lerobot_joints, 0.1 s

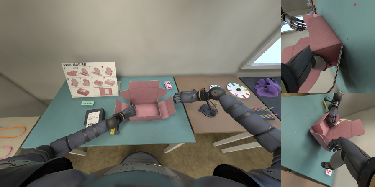R joints 21 58 -32 100 94 -56 -91, 505 -271 936, 45 7 -89, -9 100 3, 56, tips 15 11 124, 21 82 125, 4 82 125, -13 83 122, -28 84 109. L joints 13 38 -57 103 -18 -20 -15, 491 92 837, 85 7 -53, -9 100 -1, 0, tips 15 -39 124, 23 -51 126, 4 -51 124, -12 -50 121, -27 -48 108. Torso joints 794. Base. Head 2 52. Camera 122 2 1499, 62 2 -79, 3 -100 0
{"right_j1.pos": 21.3, "right_j2.pos": 57.9, "right_j3.pos": -31.7, "right_j4.pos": 99.5, "right_j5.pos": 93.9, "right_j6.pos": -55.7, "right_j7.pos": -90.9, "right_grip.pos": 59, "right_thumb_x.pos": 15.0, "right_thumb_y.pos": 11.1, "right_thumb_z.pos": 124.3, "right_index_x.pos": 21.0, "right_index_y.pos": 82.4, "right_index_z.pos": 125.0, "right_middle_x.pos": 4.1, "right_middle_y.pos": 82.3, "right_middle_z.pos": 125.2, "right_ring_x.pos": -12.7, "right_ring_y.pos": 82.8, "right_ring_z.pos": 121.8, "right_little_x.pos": -27.7, "right_little_y.pos": 84.4, "right_little_z.pos": 109.2, "left_j1.pos": 12.6, "left_j2.pos": 38.3, "left_j3.pos": -57.5, "left_j4.pos": 102.8, "left_j5.pos": -17.5, "left_j6.pos": -20.0, "left_j7.pos": -14.9, "left_grip.pos": 0, "left_thumb_x.pos": 15.2, "left_thumb_y.pos": -39.0, "left_thumb_z.pos": 124.0, "left_index_x.pos": 22.6, "left_index_y.pos": -51.1, "left_index_z.pos": 126.0, "left_middle_x.pos": 3.6, "left_middle_y.pos": -51.1, "left_middle_z.pos": 123.9, "left_ring_x.pos": -12.1, "left_ring_y.pos": -50.1, "left_ring_z.pos": 121.4, "left_little_x.pos": -26.9, "left_little_y.pos": -48.5, "left_little_z.pos": 108.4, "t1.pos": 794.5, "forward.pos": 0.0, "left.pos": 0.0, "turn_left.pos": 0.0, "pan.pos": 1.9, "tilt.pos": 51.9}

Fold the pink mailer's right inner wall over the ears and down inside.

{"right_j1.pos": 16.3, "right_j2.pos": 55.8, "right_j3.pos": -29.8, "right_j4.pos": 97.6, "right_j5.pos": 96.5, "right_j6.pos": -50.1, "right_j7.pos": -98.7, "right_grip.pos": 59, "right_thumb_x.pos": 15.3, "right_thumb_y.pos": 11.4, "right_thumb_z.pos": 124.3, "right_index_x.pos": 21.3, "right_index_y.pos": 82.5, "right_index_z.pos": 125.0, "right_middle_x.pos": 4.0, "right_middle_y.pos": 82.5, "right_middle_z.pos": 125.3, "right_ring_x.pos": -12.6, "right_ring_y.pos": 82.9, "right_ring_z.pos": 121.1, "right_little_x.pos": -27.8, "right_little_y.pos": 84.6, "right_little_z.pos": 109.1, "left_j1.pos": 10.3, "left_j2.pos": 36.6, "left_j3.pos": -55.0, "left_j4.pos": 99.9, "left_j5.pos": -21.3, "left_j6.pos": -17.2, "left_j7.pos": -14.7, "left_grip.pos": 0, "left_thumb_x.pos": 18.7, "left_thumb_y.pos": -69.4, "left_thumb_z.pos": 109.1, "left_index_x.pos": 18.7, "left_index_y.pos": -32.4, "left_index_z.pos": 117.5, "left_middle_x.pos": 4.1, "left_middle_y.pos": -46.2, "left_middle_z.pos": 121.1, "left_ring_x.pos": -11.4, "left_ring_y.pos": -46.1, "left_ring_z.pos": 119.5, "left_little_x.pos": -26.9, "left_little_y.pos": -48.6, "left_little_z.pos": 108.4, "t1.pos": 793.7, "forward.pos": 0.0, "left.pos": 0.0, "turn_left.pos": 0.0, "pan.pos": 1.8, "tilt.pos": 51.9}
